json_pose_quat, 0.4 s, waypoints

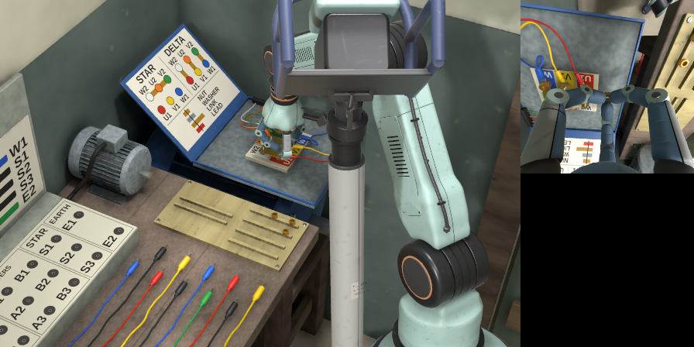R 479 81 80, 0 0 -100, -30 95 0, 7, tips 0 -11 132, 11 6 132, -10 6 132. Base. Camera -847 685 1344, 68 -28 -67, -37 -93 2
{"arm": {"position": [0.479, 0.081, 0.080], "rotation": [0.000, -0.151, 0.988, 0.001], "gripper": 0.007, "thumb": [0.000, -0.011, 0.132], "index": [0.011, 0.006, 0.132], "middle": [-0.010, 0.006, 0.132]}, "base": [0.000, 0.000, 0.000]}

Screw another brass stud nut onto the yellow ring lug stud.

{"arm": {"position": [0.546, 0.039, 0.065], "rotation": [0.006, -0.287, 0.958, 0.000], "gripper": 0.000, "thumb": [0.000, -0.006, 0.129], "index": [0.004, 0.002, 0.127], "middle": [-0.003, 0.002, 0.127]}}
